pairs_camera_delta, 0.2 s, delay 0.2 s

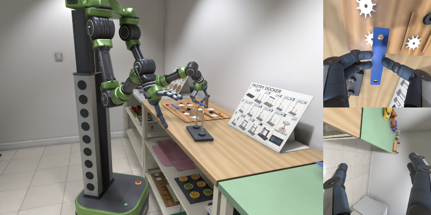R 38 17 908, 60 62 -51, 32 -77 -55, 126, tips 0 -75 146, 12 74 147, -12 74 147. L 251 -29 1502, -3 97 26, 96 -5 29, 16, tips 0 17 129, 12 -16 130, -12 -16 130. Base. Camera 482, 1 -96 -26

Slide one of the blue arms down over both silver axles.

R: position x=+0 y=+0 z=+0 rotation rx=+0.1 ry=+0.0 rz=-0.1 index index_x=+0 index_y=+0 index_z=+0 middle middle_x=+0 middle_y=+0 middle_z=+0 | L: position x=-19 y=-7 z=-122 rotation rx=-0.1 ry=+4.0 rz=+0.7 grip=-15 thumb thumb_x=+0 thumb_y=-4 thumb_z=-2 index index_x=+0 index_y=+4 index_z=-2 middle middle_x=+0 middle_y=+4 middle_z=-2 | base forward=+0 left=+0 turn_left=+0.0
